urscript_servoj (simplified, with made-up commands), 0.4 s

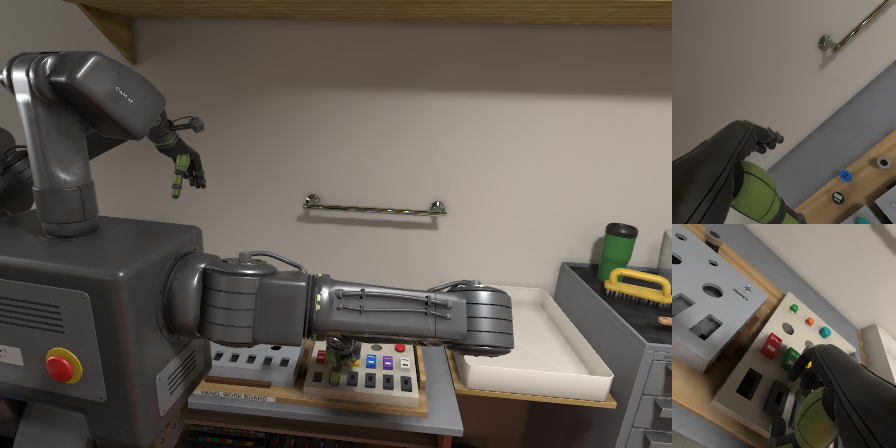R joints 73 75 -109 127 22 -49 76, 388 -276 58, 0 0 -100, 99 12 0, 29, tips 16 17 107, 17 77 107, 6 44 74, -10 40 66, -21 40 59. L joints 103 36 -69 97 71 -98 55, 528 148 427, 0 0 -100, -100 0 0, 96, tips 15 12 123, 21 -106 124, 4 -106 125, -13 -107 122, -28 -104 102. Torso joints 463. Base. Camera -393 -434 681, 93 20 -31, 22 -98 3
right: servoj([1.2700, 1.3008, -1.9094, 2.2252, 0.3842, -0.8498, 1.3278])
right: rq_move(179)
right: set_thumb([0.016, 0.017, 0.107])
right: set_index([0.017, 0.077, 0.107])
right: set_middle([0.006, 0.044, 0.074])
right: set_ring([-0.010, 0.040, 0.066])
right: set_little([-0.021, 0.040, 0.059])
left: servoj([1.7933, 0.6347, -1.1993, 1.6886, 1.2464, -1.7136, 0.9680])
left: rq_move(0)
left: set_thumb([0.015, 0.012, 0.123])
left: set_index([0.021, -0.106, 0.124])
left: set_middle([0.004, -0.106, 0.125])
left: set_ring([-0.013, -0.107, 0.122])
left: set_little([-0.028, -0.104, 0.102])
set_torso([0.463])
set_base([0.000, 0.000, 0.0000])

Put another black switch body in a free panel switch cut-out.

right: servoj([1.2612, 1.2926, -1.9082, 2.2202, 0.3738, -0.8505, 1.3370])
right: set_little([-0.021, 0.039, 0.059])
set_base([0.000, 0.000, 0.0001])
